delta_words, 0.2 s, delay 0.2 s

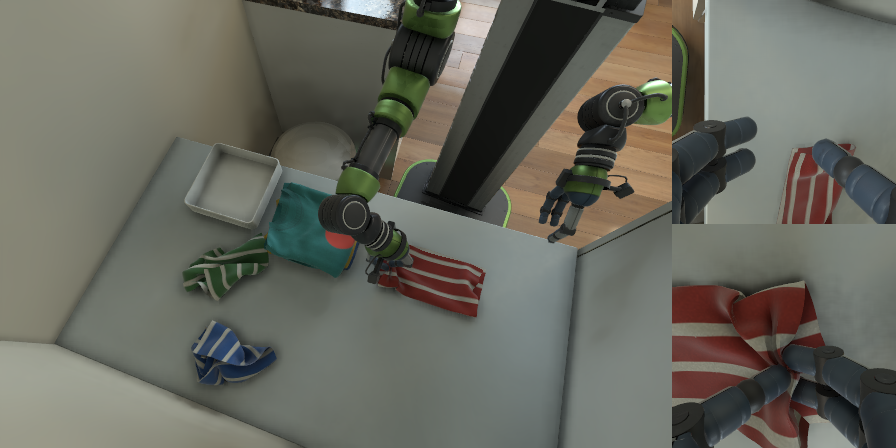R 87 800 221, 16 98 -6, -94 17 31, 0, tips 0 -4 140, 12 8 145, -12 8 144. L 413 704 267, -12 91 -41, -25 -42 -87, 36, tips 0 27 146, 12 -26 146, -12 -26 147. Base. Camera 831, -5 93 37, 100 5 0

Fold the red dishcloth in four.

R left 6 away 3 open 16t500486505i500509502m500509502 L right 0 open 1t500500500i500500500m500500500 B500500500
